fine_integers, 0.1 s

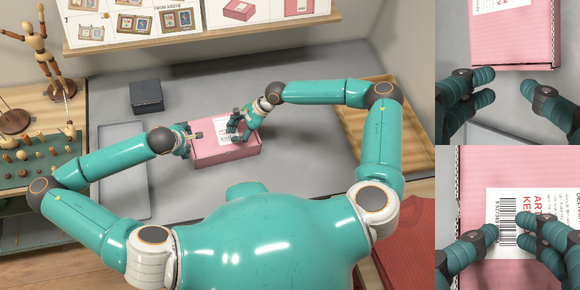R 474 -45 878, 2 53 -85, 100 7 7, 15, tips 0 -17 146, 12 15 147, -12 16 147. L 431 119 955, 47 -30 -83, -86 2 -50, 22, tips 0 20 145, 12 -19 146, -12 -19 146. Base. Camera -192 150 1944, 51 -11 -85, -20 -98 1
47356,-4512,87782,-18370,-20027,-6027,1541,0,-1699,14590,1151,1512,14672,-1152,1590,14695,43101,11861,95520,-19155,21258,-8459,2230,0,2042,14542,1152,-1923,14619,-1151,-1872,14637,0,0,0

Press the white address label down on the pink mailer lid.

47148,-2422,87996,-18350,-20057,-6073,1514,0,-1653,14580,1152,1572,14663,-1151,1658,14763,43092,11858,95541,-19147,21251,-8468,2209,0,2045,14536,1151,-1934,14614,-1152,-1883,14632,-3,3,2
